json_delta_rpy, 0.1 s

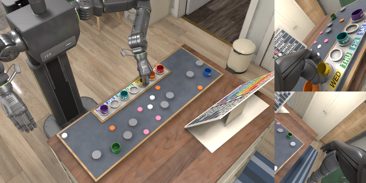R 472 -317 311, 0 0 -100, 100 0 0, 81, tips 13 -10 103, 18 89 104, 3 90 105, -11 90 102, -24 88 86. L 462 240 57, 0 0 -100, -94 35 0, 36, tips 12 -15 104, 20 -63 105, 6 -63 105, -8 -34 47, -18 -35 42. Camera 1142 -370 1106, -48 40 -78, 67 74 -3

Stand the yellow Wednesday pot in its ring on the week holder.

{"left": {"position": {"x": 0.5, "y": 0.6, "z": 4.9}, "grip": 0.53, "thumb": {"thumb_x": 0.0, "thumb_y": 2.8, "thumb_z": 0.0}, "index": {"index_x": 0.0, "index_y": -3.2, "index_z": 0.0}, "middle": {"middle_x": 0.0, "middle_y": -3.2, "middle_z": 0.0}, "ring": {"ring_x": 0.1, "ring_y": -0.6, "ring_z": 1.5}, "little": {"little_x": -0.2, "little_y": 1.0, "little_z": 1.0}}}
